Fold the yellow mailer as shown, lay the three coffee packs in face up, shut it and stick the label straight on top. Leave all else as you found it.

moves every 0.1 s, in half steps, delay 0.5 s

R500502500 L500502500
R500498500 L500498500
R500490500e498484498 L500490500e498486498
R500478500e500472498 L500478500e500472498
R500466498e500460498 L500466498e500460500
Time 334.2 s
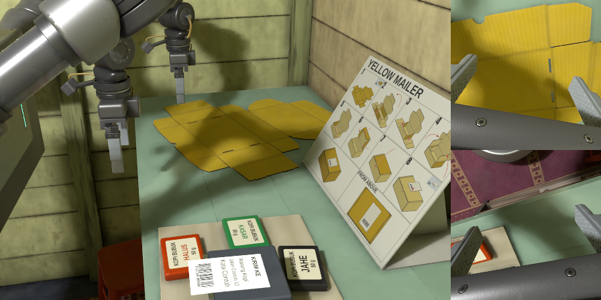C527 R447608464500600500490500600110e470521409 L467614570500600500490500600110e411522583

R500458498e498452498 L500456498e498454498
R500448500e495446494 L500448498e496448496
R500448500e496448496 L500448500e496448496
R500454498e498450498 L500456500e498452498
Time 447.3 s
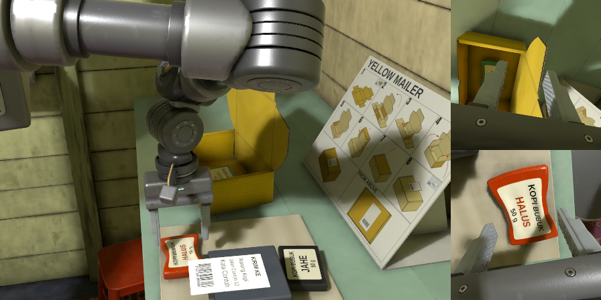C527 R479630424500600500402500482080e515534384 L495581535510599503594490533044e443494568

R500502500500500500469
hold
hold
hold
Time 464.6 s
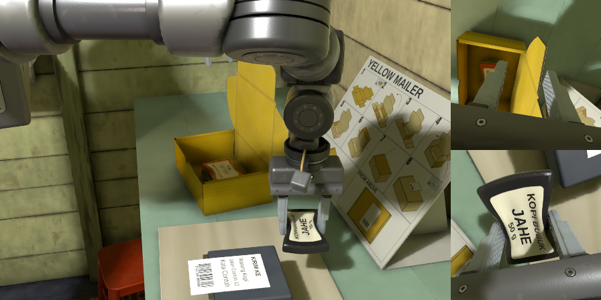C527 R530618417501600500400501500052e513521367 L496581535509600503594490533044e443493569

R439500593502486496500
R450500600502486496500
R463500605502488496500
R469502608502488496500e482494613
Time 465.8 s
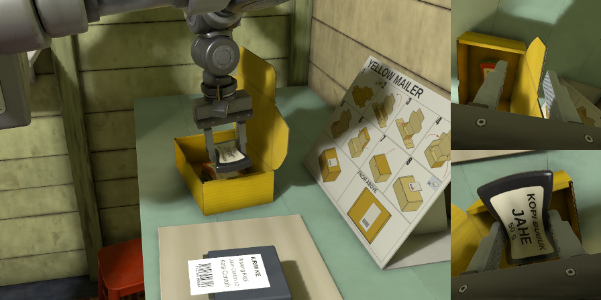C527 R499613474510599503404511474052e511517419 L495581535509599503594490533044e443493569

R509566507499500506500
R506548501
R500538500
R500522498
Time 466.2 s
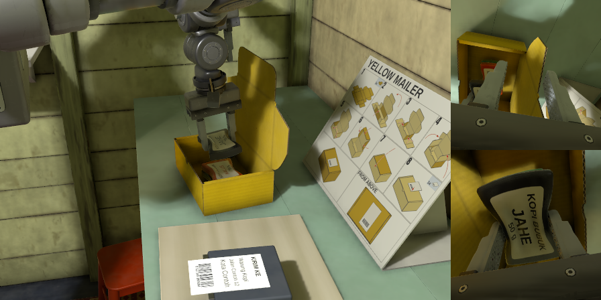C527 R495618493510599503406511468052e503520437 L495581536510599503594490533044e443493569

hold
hold
hold
hold
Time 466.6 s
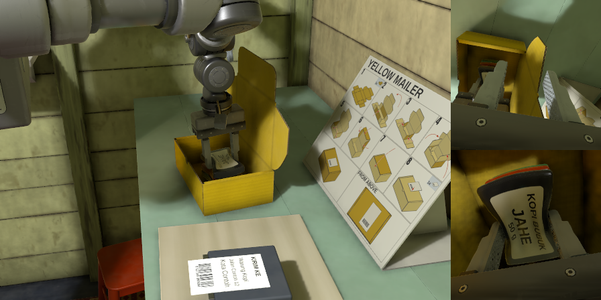C527 R497630495506600502406507467052e500531442 L496581535509599503594490533044e443493569

R500502500500500500535
hold
hold
hold
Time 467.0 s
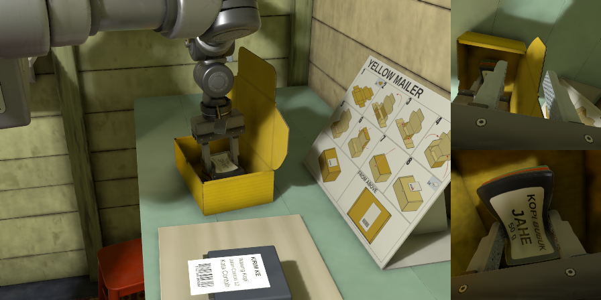C527 R497632495506600502406507467052e500533442 L495581535509599503594490533044e443493569

hold
hold
R498498500
R496482500500500498500
R494462499
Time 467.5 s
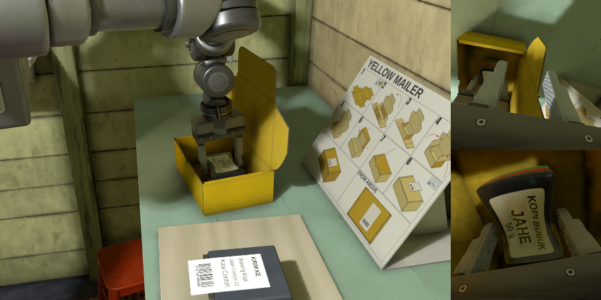C527 R497632495506600502406507467079e500533442 L495581535509599503594490533044e443493569

R490436497502500496500
R487414495502500496500e507428489
R487402495501498494500e505416487
R492398497501500494460e501418488
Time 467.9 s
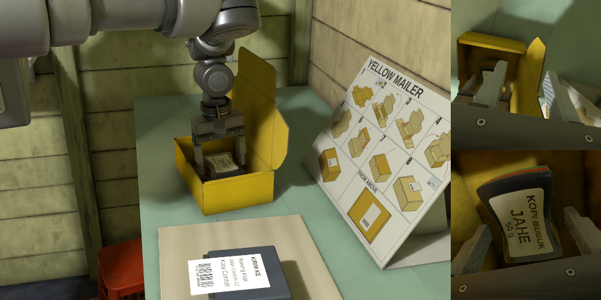C527 R496631495507600502406507467087e500532442 L495582535509599503594490533044e443493569

R500398500501500494460e493406489
R513396505501500494460e483394492
R523398508501500494460e481404490
R527402509502500496460e482420486
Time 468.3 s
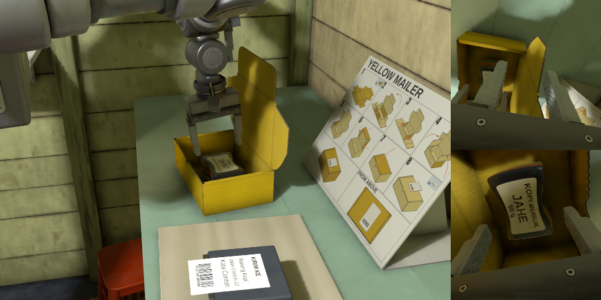C527 R494616495510599503406510467087e501523440 L495581535509600503594490533044e443493569

R529402511502500496460e472412487
R531402511501500494464e467414489
R538404514503500492500e469428491
R550416517503500494500e475446493
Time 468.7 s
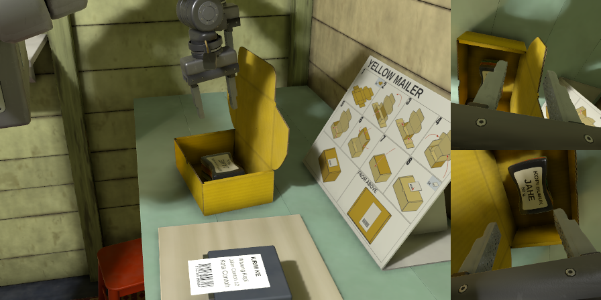C527 R495595495515599505407516467057e500504438 L495582535509600503594490533044e443493569

R571446523503500494500e483474506
R585478527501500494500
R577500524501500494500
R558506518
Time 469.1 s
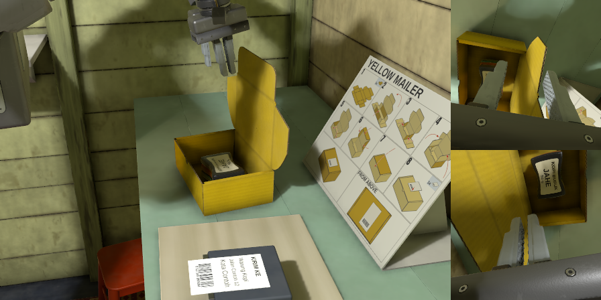C527 R502574497519598506408520467000e495487436 L495582535509600503594490533044e443493569

R531506511
R510502503502500498500
hold
hold
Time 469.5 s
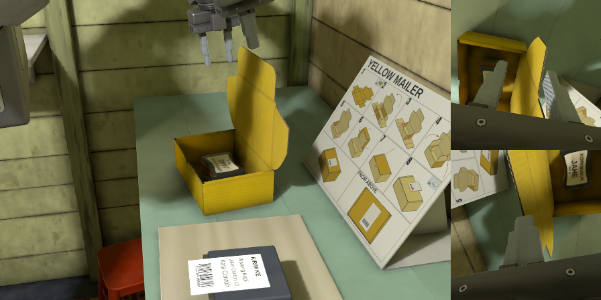C527 R516563502523597508408524468000e491482437 L495581535510599503594490533044e443493569

R492518497 L513516505499500506500
R485534496 L525532509495500513500
R485544496 L529554511494498515500
R492542497 L527566509495498513500
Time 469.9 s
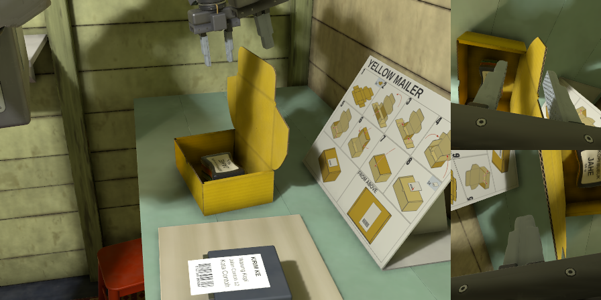C527 R522564504524597509409526468000e491484439 L495581536509599503594490533044e443493569

R496528498 L515566504
L504552502
L498530500500500500500
hold
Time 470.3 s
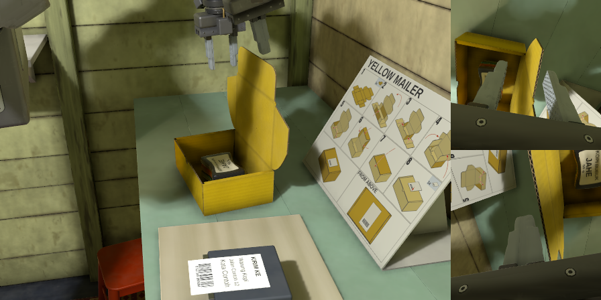C527 R520568503525597509409526468000e492485439 L498585537504600501594496533044e446495567

hold
L500502498500500500460
L500502500500500500460
L500502500500500500461
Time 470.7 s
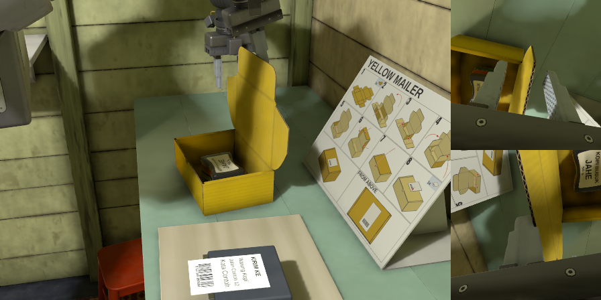C527 R520572503524597509409526468000e493489439 L501597538499600500594501534044e451504564

hold
hold
hold
R496502498
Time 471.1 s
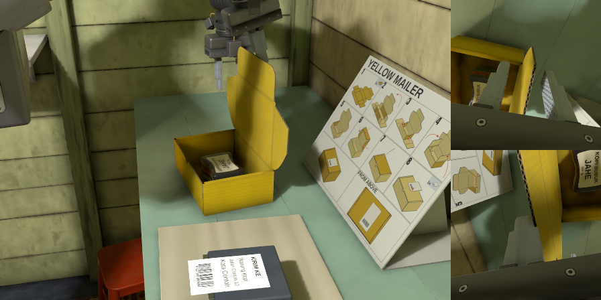C527 R519572503524597509409526468000e493488439 L501598538499600500594501534032e451505564

R481502492
R466504487
R456510483
R450520481e501490490
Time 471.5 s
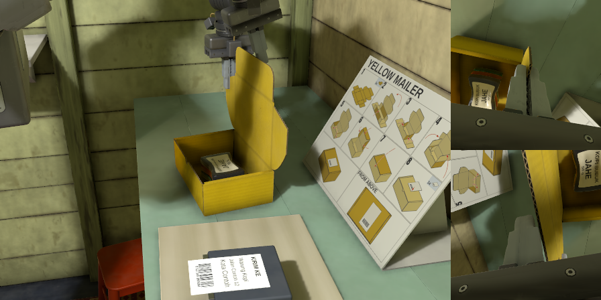C527 R519572503524597509409526468000e493488439 L501598538499600500594501534002e451505564

R454532483
R458542486
R464556484
R468574481
